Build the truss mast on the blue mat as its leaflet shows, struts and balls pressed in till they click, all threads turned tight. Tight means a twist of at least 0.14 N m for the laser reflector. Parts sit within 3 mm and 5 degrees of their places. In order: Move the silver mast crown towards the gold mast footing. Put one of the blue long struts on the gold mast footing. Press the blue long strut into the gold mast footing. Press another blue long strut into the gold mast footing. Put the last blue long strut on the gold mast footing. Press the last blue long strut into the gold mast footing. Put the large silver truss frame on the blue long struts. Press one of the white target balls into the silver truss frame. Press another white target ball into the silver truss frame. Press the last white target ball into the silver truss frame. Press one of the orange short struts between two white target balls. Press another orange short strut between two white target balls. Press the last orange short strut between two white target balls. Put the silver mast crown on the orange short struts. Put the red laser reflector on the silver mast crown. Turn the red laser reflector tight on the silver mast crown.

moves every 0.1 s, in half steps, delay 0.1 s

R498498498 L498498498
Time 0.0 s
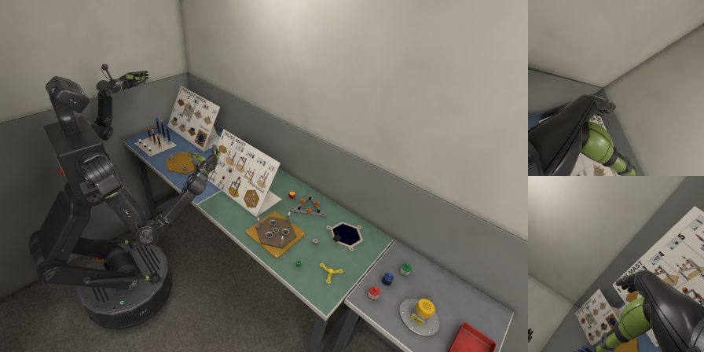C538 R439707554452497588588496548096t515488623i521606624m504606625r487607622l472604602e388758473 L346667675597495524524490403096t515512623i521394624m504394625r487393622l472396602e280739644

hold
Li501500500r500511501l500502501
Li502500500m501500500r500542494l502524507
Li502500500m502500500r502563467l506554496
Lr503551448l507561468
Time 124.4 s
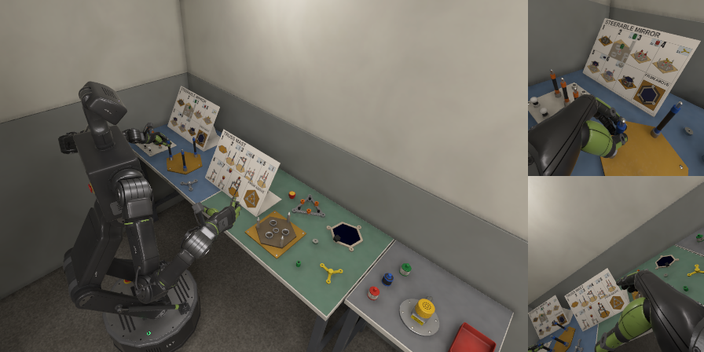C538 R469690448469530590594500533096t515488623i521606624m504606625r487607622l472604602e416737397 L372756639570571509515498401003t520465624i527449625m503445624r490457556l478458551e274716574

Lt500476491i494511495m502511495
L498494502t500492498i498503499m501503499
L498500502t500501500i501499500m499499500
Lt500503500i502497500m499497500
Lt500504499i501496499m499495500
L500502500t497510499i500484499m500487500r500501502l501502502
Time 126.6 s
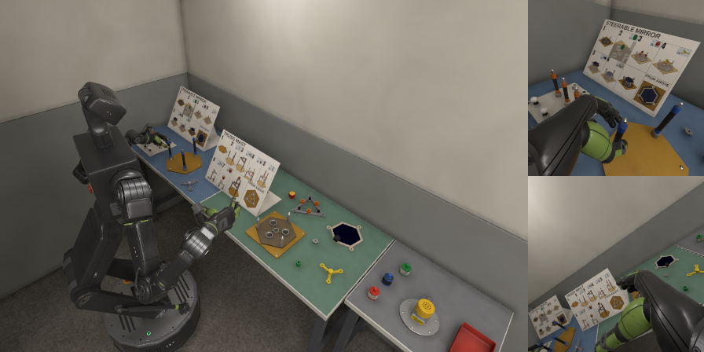C538 R469690448469530590594500533096t515488623i521606624m504606625r487607622l472604602e416737397 L372756639571570510515499401028t515475624i524432626m507432625r490460566l478461559e299749551

L500502500e579538472
Le543518488
hold
hold
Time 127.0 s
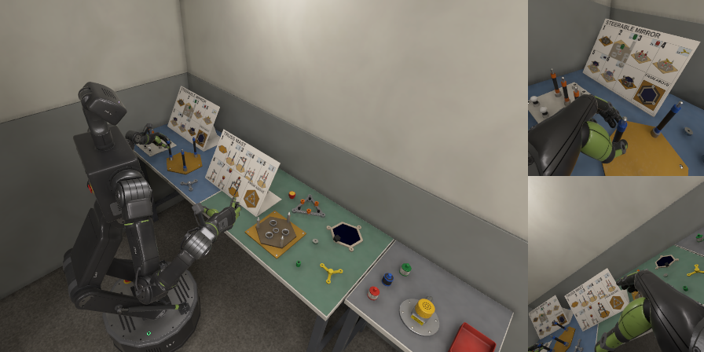C538 R469690448469530590594500533096t515488623i521606624m504606625r487607622l472604602e416737397 L372757639571570510515499401028t515475624i524432626m507432625r490460566l478461559e310755548

hold
L482482498t500503500i500498500m500498500
L466464497498502502500t500504500i500496500m500496500
L464448499497510508500
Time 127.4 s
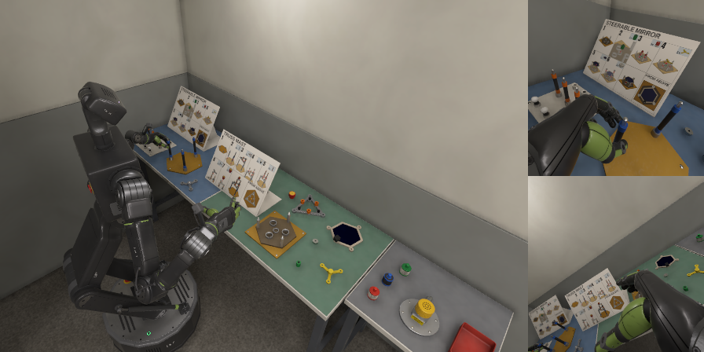C538 R469690448469530590594500533096t515488623i521606624m504606625r487607622l472604602e416737397 L368753639571570509515499401032t515477624i524430626m507430625r490460566l478461559e307753548

L472440502497520514500
L488430503496532522500
L502426502497542532500
L517428493499548536500
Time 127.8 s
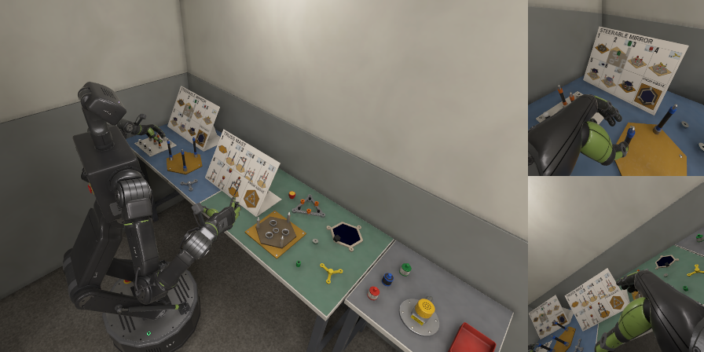C538 R469690448469530590594500533096t515488623i521606624m504606625r487607622l472604602e416737397 L364739638559581494493497400036t515479624i524428626m507428625r490460566l478461559e296743567

L528436478501550536500
L539456461505550535500
L549476448509548535500
L551488440511548533500
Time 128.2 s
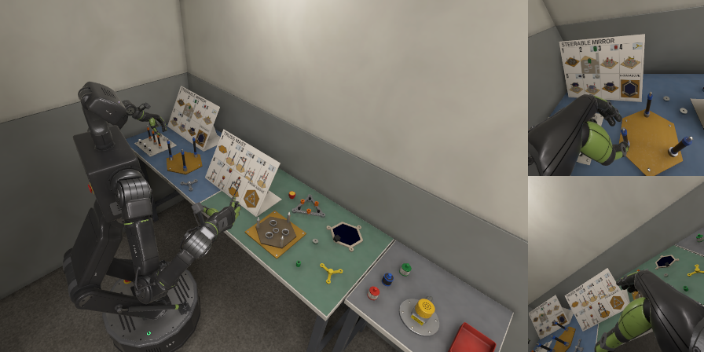C538 R469690448469530590594500533096t515488623i521606624m504606625r487607622l472604602e416737397 L370730632534592481463494407036t515479624i524428626m507428625r490460566l478461559e292728586

L553494438513548531500
L551502438516548529500
L549506440518546528500
L543506447518540522500
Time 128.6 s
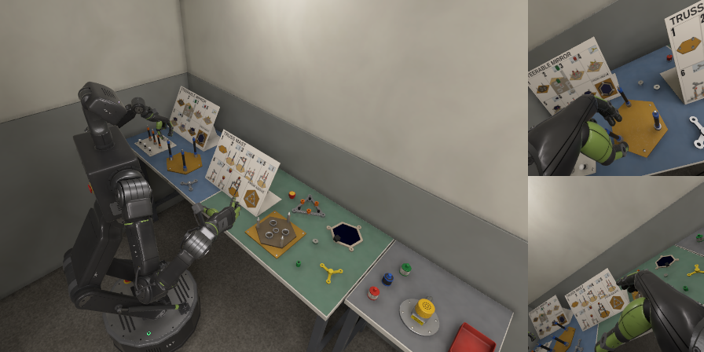C538 R469690448469530590594500533096t515488623i521606624m504606625r487607622l472604602e416737397 L379730619504599484435491425036t515479624i524428626m507428625r490460566l478461559e294713599

L534504459515532515500
L520502476507518507500
hold
L502500500
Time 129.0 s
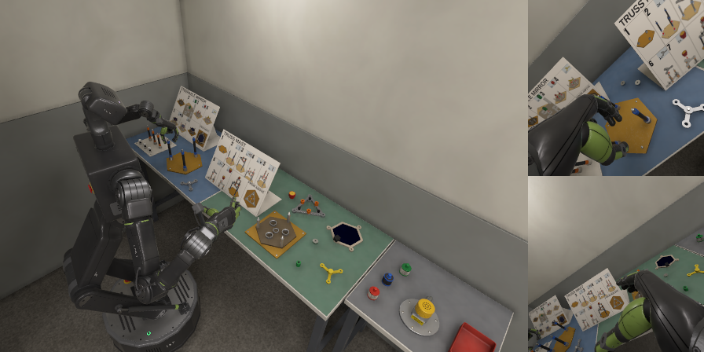C538 R469690448469530590594500533096t515488623i521606624m504606625r487607622l472604602e416737397 L384731612492599494423489438036t515479624i524428626m507428625r490460566l478461559e296703605

hold
hold
B501497499
B504491497
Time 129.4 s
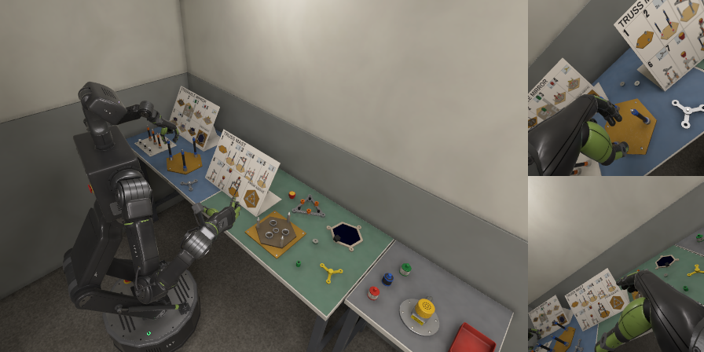C538 R469689448469530590594500533096t515488623i521606624m504606625r487607622l472604602e417737397 L385731612493599493422490438036t515479624i524428626m507428625r490460566l478461559e296704604

B507484495
B510478492
B513472490
B516467488
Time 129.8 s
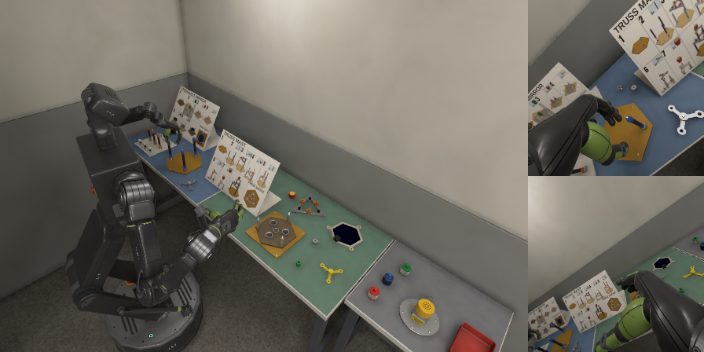C538 R476689440471530591595500531096t515488623i521606624m504606625r487607622l472604602e423737391 L395731606493600493421490439036t515479624i524428626m507428625r490460566l478461559e307704601

B518461487
B520456485
B521451483
B523447481
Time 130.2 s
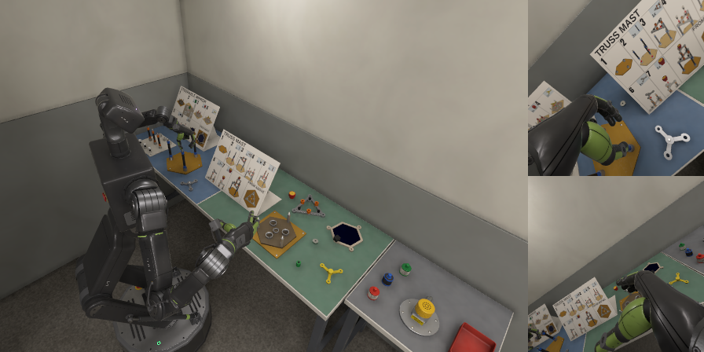C538 R489689427474530592596500527096t515488623i521606624m504606625r487607622l472604602e436737377 L414731596492599493419490442036t515479624i524428626m507428625r490460566l478461559e329704592

B525443480
B527440480
B528437479
B529435478
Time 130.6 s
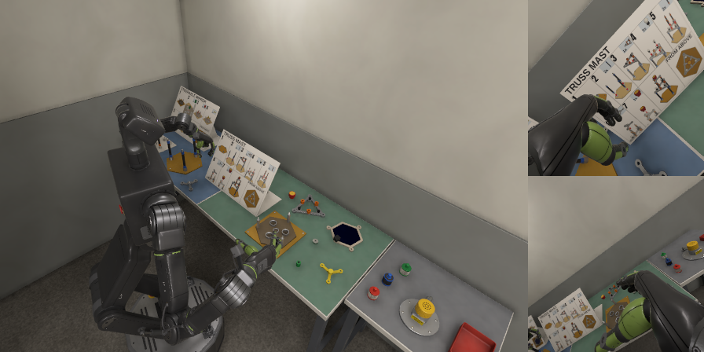C538 R508690404480530593598500521096t515488623i521606624m504606625r487607622l472604602e452737357 L444731577492599494416490447036t515479624i524428626m507428625r490460566l478461559e359704578

B529434477
B529433477
B529432477
B529433477
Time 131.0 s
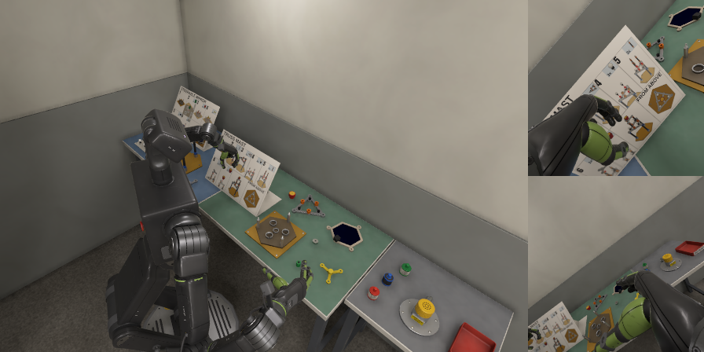C538 R531690374487530594599500514096t515488623i521606624m504606625r487607622l472604602e469737334 L480731551491599495412490454036t515479624i524428626m507428625r490460566l478461559e392704561

B529434477
B528436478
B527438479
B526442479
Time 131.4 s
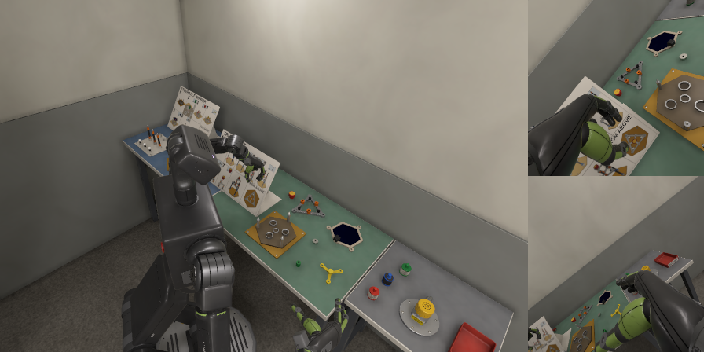C538 R548690345493530595600501507096t515488623i521606624m504606625r487607622l472604602e484737310 L509731526491599495409490460036t515479624i524428626m507428625r490460566l478461559e422704542

B525445480
B523449482
B521453485
B519458486
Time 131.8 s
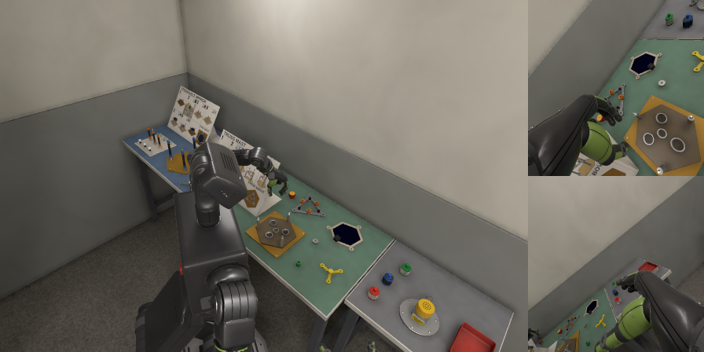C538 R560690324498530595600501502096t515488623i521606624m504606625r487607622l472604602e495737291 L530731506491599496407490464036t515479624i524428626m507428625r490460566l478461559e445704525

B516464487
B513469489
B511475492
B509481494
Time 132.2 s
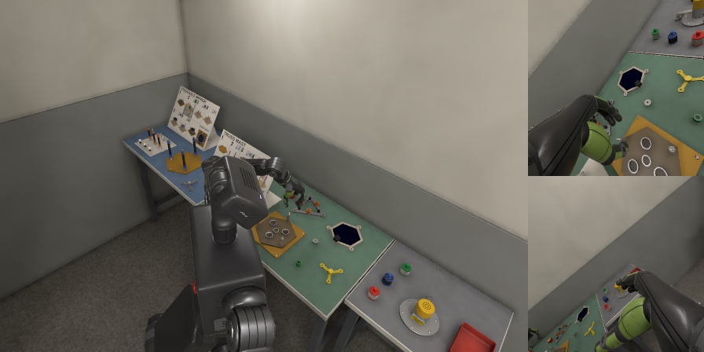C538 R567690309501530595600501499096t515488623i521606624m504606625r487607622l472604602e501737278 L544731491491599496406490468036t515479624i524428626m507428625r490460566l478461559e459704514

B506488495
B503494498
hold
hold
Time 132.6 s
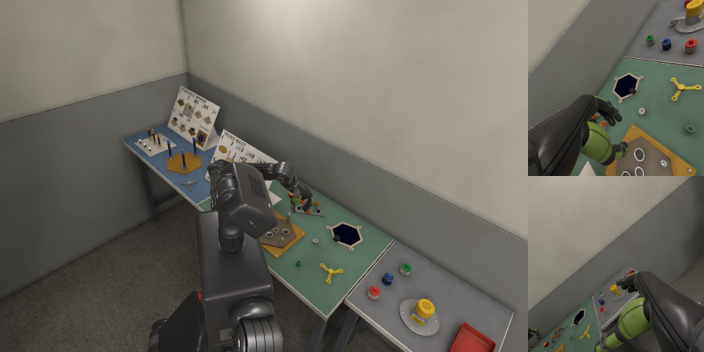C538 R570690304502530595600501498096t515488623i521606624m504606625r487607622l472604602e502737275 L548731487490599496406490469036t515479624i524428626m507428625r490460566l478461559e462704511

hold
hold
hold
L513510517
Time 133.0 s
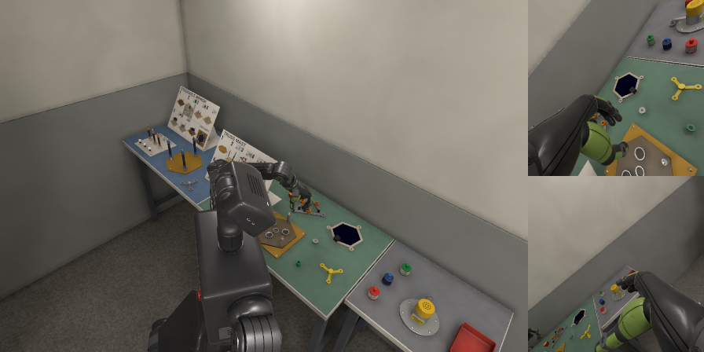C538 R569690304502530595600500498096t515488623i521606624m504606625r487607622l472604602e502737275 L548731487491599496406490469036t515479624i524428626m507428625r490460566l478461559e462704511

L525524536
L536536555
L545542564
L548546570
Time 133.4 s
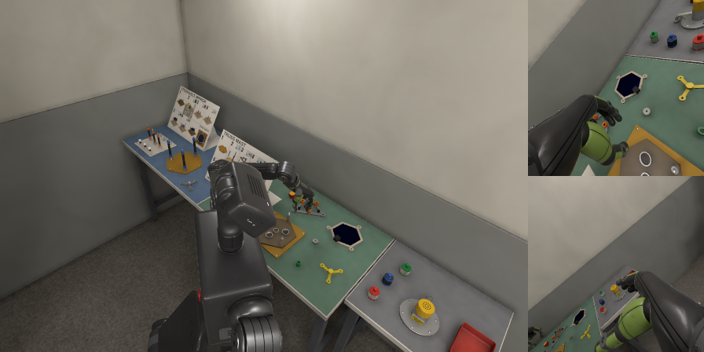C538 R569690304502530595600500498096t515488623i521606624m504606625r487607622l472604602e502737275 L553737496490599496406490469036t515479624i524428626m507428625r490460566l478461559e464704511

L550546570
L550546570
L550548570
L550548572
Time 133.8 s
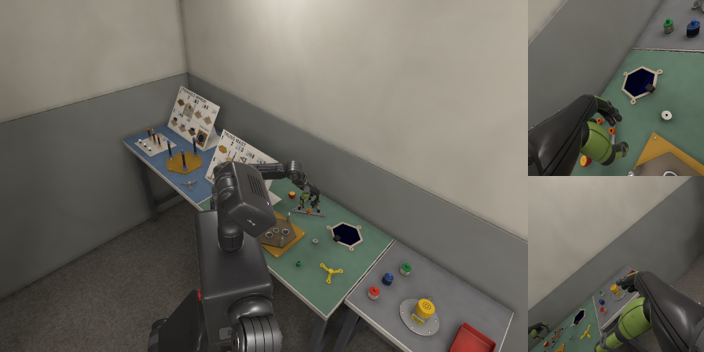C538 R569690304502530595600500498096t515488623i521606624m504606625r487607622l472604602e502737275 L565749513490599496406489469036t515479624i524428626m507428625r490460566l478461559e472710510

L550548570500500498500
L550546570
L550546570
L548546570
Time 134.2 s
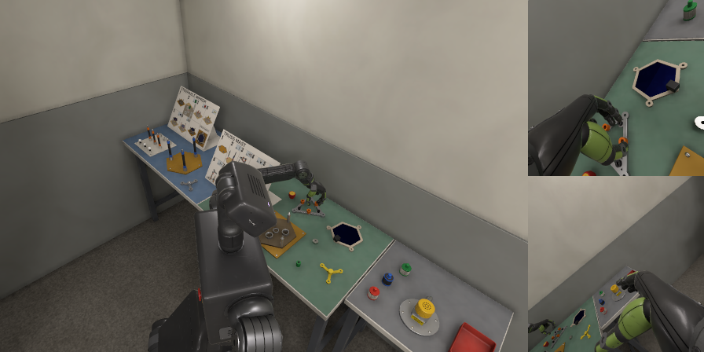C538 R569690304502530595600500498096t515488623i521606624m504606625r487607622l472604602e502737275 L574758527490599496406489469036t515479624i524428626m507428625r490460566l478461559e484717507

L547544566
L539538555
L533528543
L518514524
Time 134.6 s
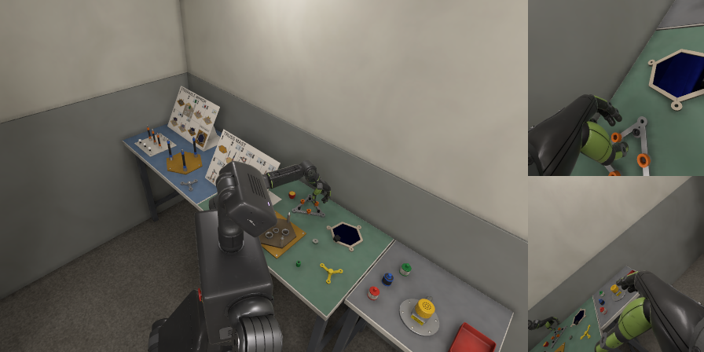C538 R570690304502530595600500498096t515488623i521606624m504606625r487607622l472604602e502737275 L583768541490599496406489468036t515479624i524428626m507428625r490460566l478461559e498718503

hold
hold
hold
hold
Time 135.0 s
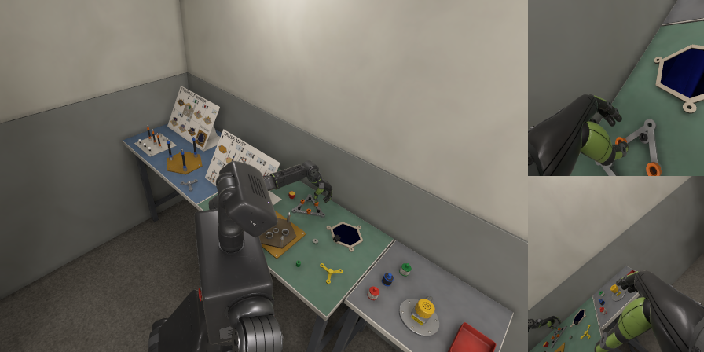C538 R570690304502530595600500498096t515488623i521606624m504606625r487607622l472604602e502737275 L584769542490599496406490468036t515479624i524428626m507428625r490460566l478461559e499718503

hold
hold
L498496500
hold
hold
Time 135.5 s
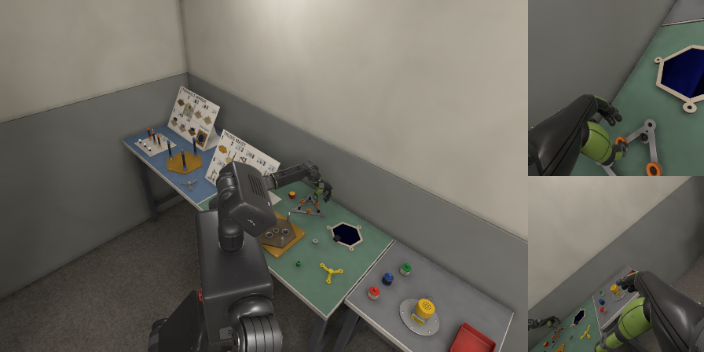C538 R570690304502530595600500498096t515488623i521606624m504606625r487607622l472604602e502737275 L584768542491599497406490468036t515479624i524428626m507428625r490460566l478461559e499718503

L498498500
hold
L496502504500498500500
L491510511
L489516517500496498500
L489518517
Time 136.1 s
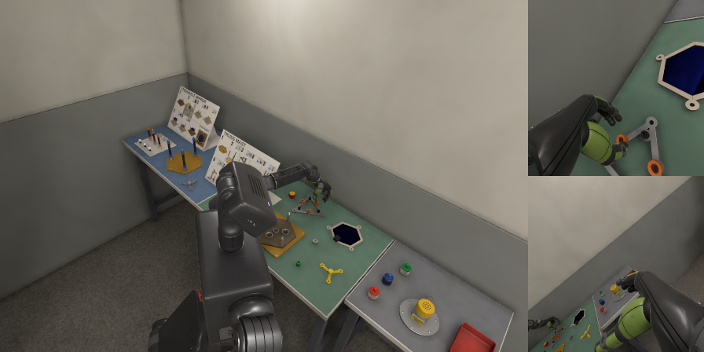C538 R570690304502530595600500498096t515488623i521606624m504606625r487607622l472604602e502737275 L582771545491600496406491466036t515479624i524428626m507428625r490460566l478461559e499719503

L489520515502498500500
L491524511502498500500
L494530505
L496534500
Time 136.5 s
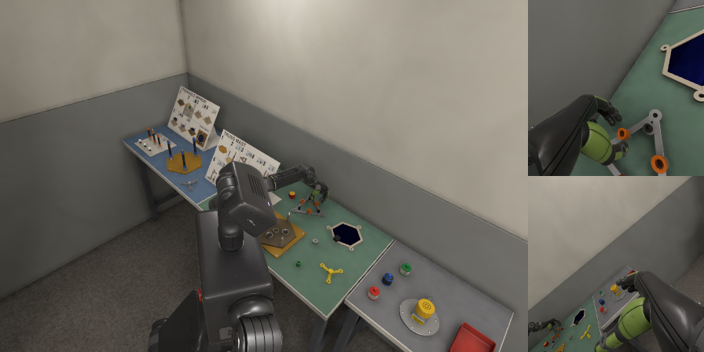C538 R570690304502530595600500498096t515488623i521606624m504606625r487607622l472604602e502737275 L581777547491600497407491465036t515479624i524428626m507428625r490460566l478461559e499720502

L496526498
hold
L498500500
hold
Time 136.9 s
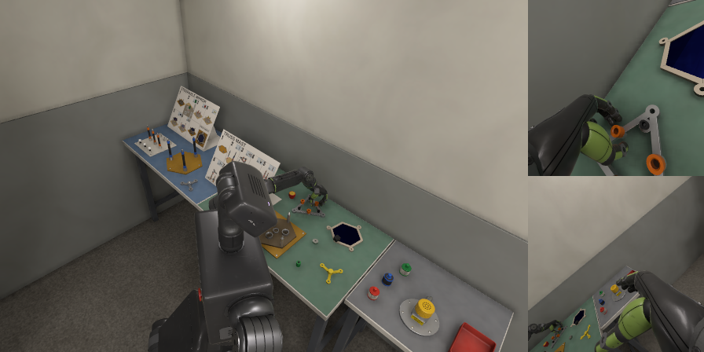C538 R570690304502530595600500498096t515488623i521606624m504606625r487607622l472604602e502737275 L580780547491600497407491465036t515479624i524428626m507428625r490460566l478461559e499721501

hold
Lt500494500i500506500m500505500
hold
Li500506500m500505500
Lt500496500i499506500m500505500
Lt500496500i500506500m500505500
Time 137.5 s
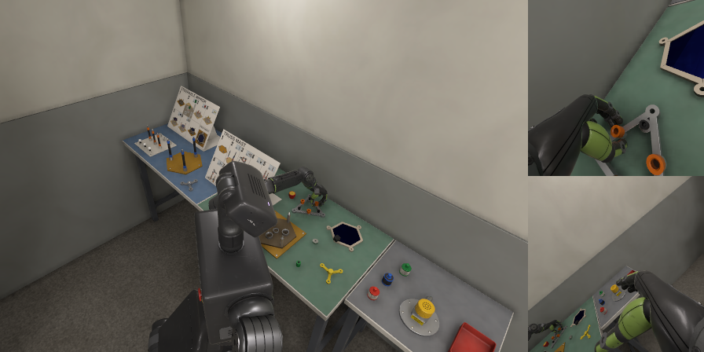C538 R570690304502530595600500498096t515488623i521606624m504606625r487607622l472604602e502737275 L580780547491600497407491465023t515473624i524435626m507434625r490460566l478461559e499721501

Lt500496500i500506500m500505500
Lt500496500i500506500m500505500
Lt500496500i500501499m500505500
Lt500497499i499504499m500502499
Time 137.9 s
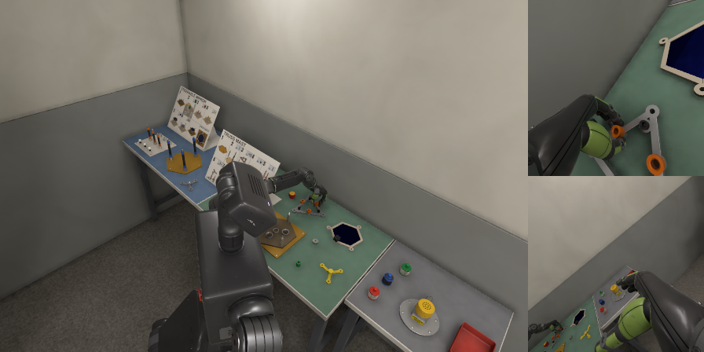C538 R570690304502530595600500498096t515488623i521606624m504606625r487607622l472604602e502737275 L580780547491600497407491465015t515469625i524440626m507439626r490460566l478461559e499721501

Lt501487496i498508497m499505497r500499498l501500498
Lt501483494i498510497m499507496r500500497
Ll501499497
L498488500t501484495i498510497m500507497r500500497
L498468500r500500497l500500498
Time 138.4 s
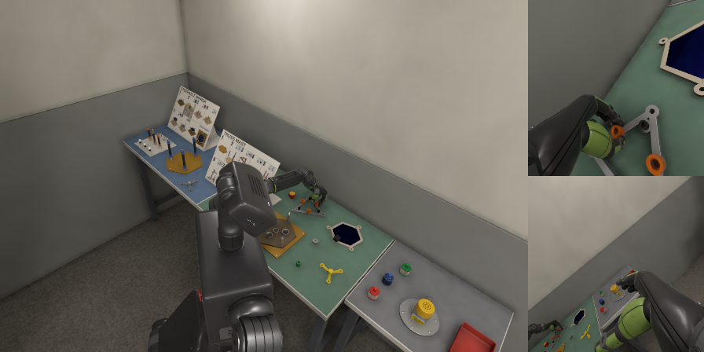C538 R570690304502530595600500498096t515488623i521606624m504606625r487607622l472604602e502737275 L580779547491600497407491465013t515468624i524441626m506440625r490460562l479460556e499721501

L498448496t501483494i498511496m500508497r500500497l500500498
L499440488500504500500t502481494r500500497l500500498
L501438470500512500500t503479492i498511496m500510496l500499498
L503436444500522500500t504477491i498512496m500511495r500499497l500499498
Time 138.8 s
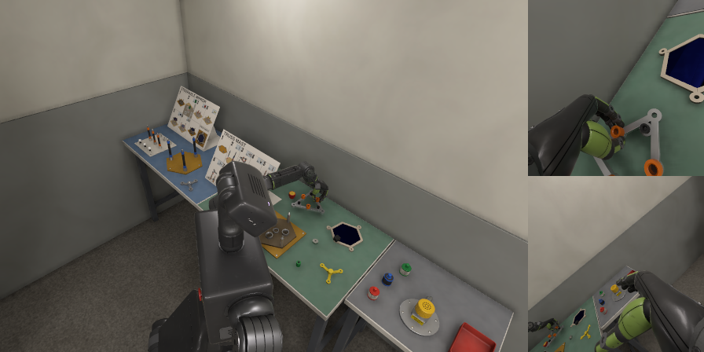C538 R570690304502530595600500498096t515488623i521606624m504606625r487607622l472604602e502737275 L581768544491600498405491469012t514468624i524442625m506440625r491460559l479460554e495718504

L502434424500530502500l500499498
L503434414500534502500l500499498
L503434414498536500500r499499499
L503434412498536500500
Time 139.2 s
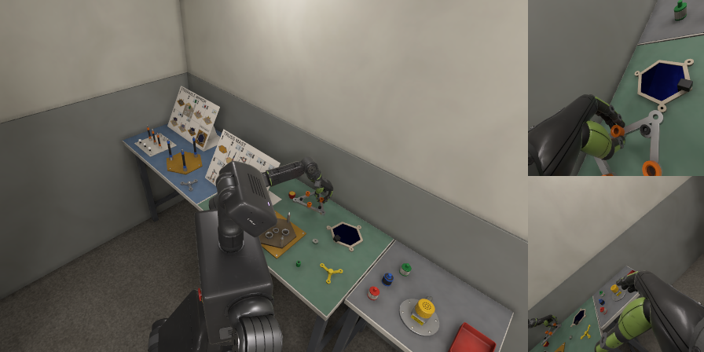C538 R570690304502530595600500498096t515488623i521606624m504606625r487607622l472604602e502737275 L582755527491600500401491492011t514467624i525442626m507439625r490459557l478459551e492716506

L501434414500536500500
L497436411500536502500r500498499
L489438411498536502500
L485440410498536500500
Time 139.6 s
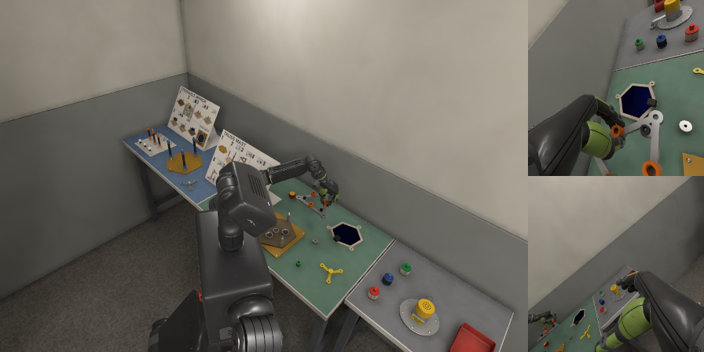C538 R570690304502530595600500498096t515488623i521606624m504606625r487607622l472604602e502737275 L582742508491600502402490518011t514467624i525442626m507439625r490457556l478458551e493714507

L479442410500536500500
L473446409500536500500t505477491
L469448409500534500500
L465450411500534502500
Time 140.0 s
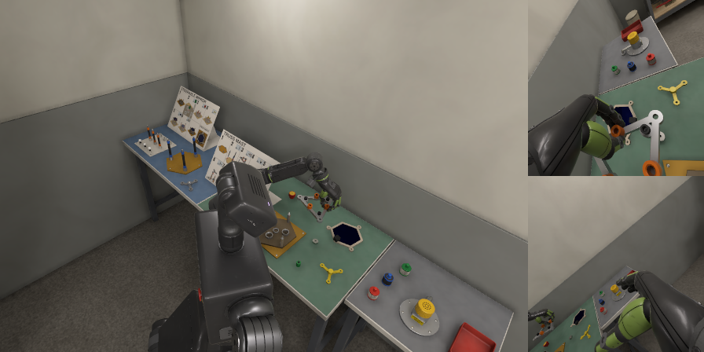C538 R570690304502530595600500498096t515488623i521606624m504606625r487607622l472604602e502737275 L576730487492600505411491545011t515467624i525442626m507439625r490457556l478458551e494713507

L463454411498536502500
L461454412498536502500
L465458421500532502500
L471466433500526500500
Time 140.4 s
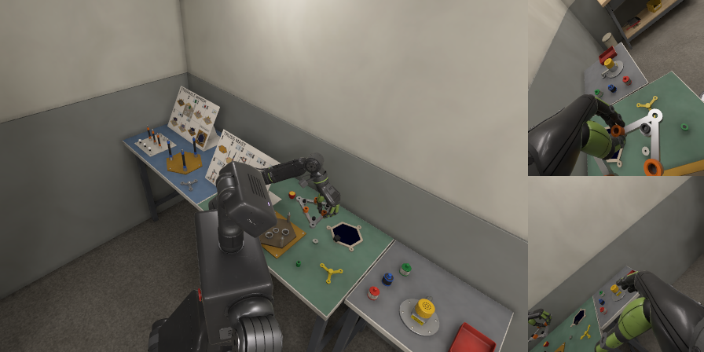C538 R570690304502530595600500498096t515488623i521606624m504606625r487607622l472604602e502737275 L569722471492600506424490564011t515467624i525442626m507439625r490457556l478458551e498712507

L480476454498518500500
L490488479
hold
hold
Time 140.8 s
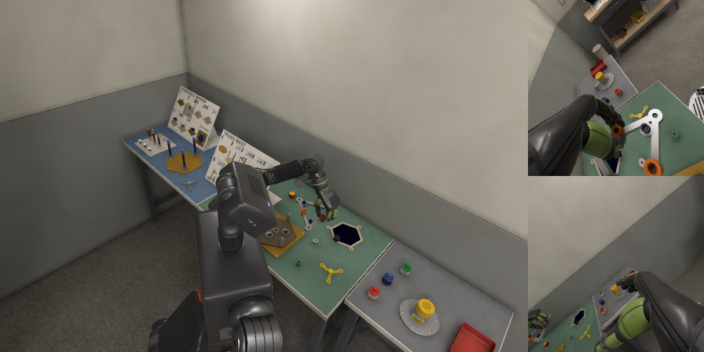C538 R570690304502530595600500498096t515488623i521606624m504606625r487607622l472604602e502737275 L567719464493600506429491570011t515467624i525442626m507439625r490457556l478458551e500712506

hold
B499502501
B497506503
B494512507
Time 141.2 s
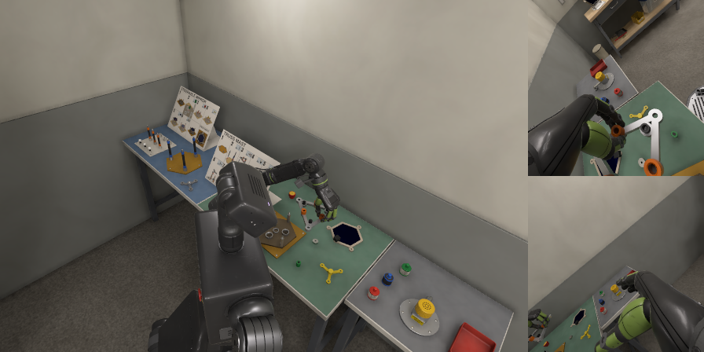C538 R570690305502530595600501498096t515488623i521606624m504606625r487607622l472604602e502737276 L566719465493600506429491569011t515467624i525442626m507439625r490457556l478458551e499712507

B490519512
Lt505478492i496513495 B486527516
B483533519
B481538522
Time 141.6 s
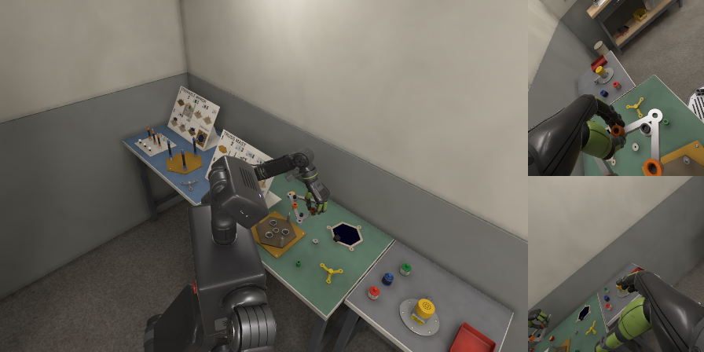C538 R565690318498530595600500502096t515488623i521606624m504606625r487607622l472604602e499737286 L554719478493600505426491566012t516467624i524442626m507440625r490457556l478458551e485712517

B478543525
B475548528
B472552530
B470556533
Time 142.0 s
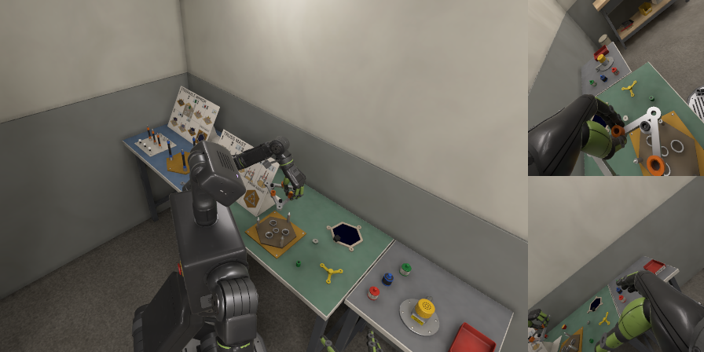C538 R553690346489530595599501512096t515488623i521606624m504606625r487607622l472604602e491737305 L528719504492600505420491559012t516468624i524442626m507440625r490457556l478458551e459712534

B469559535
B467561536
B466563537
B466564537
